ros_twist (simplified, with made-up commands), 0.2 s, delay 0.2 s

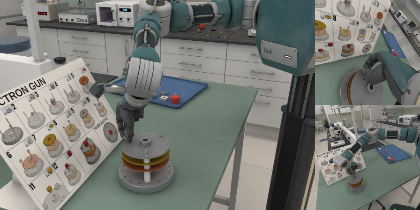R 568 -37 119, 2 1 -100, -8 -100 -1, 16, tips 15 29 124, 24 58 124, 5 61 126, -10 43 56, -22 42 51. Base. Camera 805 635 523, -40 -82 -41, -90 44 -1

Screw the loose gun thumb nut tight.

twist: {linear: {x: -0.011, y: 0.013, z: -0.006}, angular: {x: 0.02, y: 0.03, z: 0.12}}
gripper: {position: 0.015}
thumb: {thumb_x: 0.010, thumb_y: -0.055, thumb_z: 0.015}
index: {index_x: 0.005, index_y: 0.020, index_z: 0.005}
middle: {middle_x: 0.000, middle_y: 0.042, middle_z: 0.019}
ring: {ring_x: 0.000, ring_y: 0.000, ring_z: 0.000}
little: {little_x: 0.000, little_y: 0.000, little_z: 0.000}
cmd_vel: {linear: {x: 0.000, y: 0.000}, angular: {z: 0.00}}
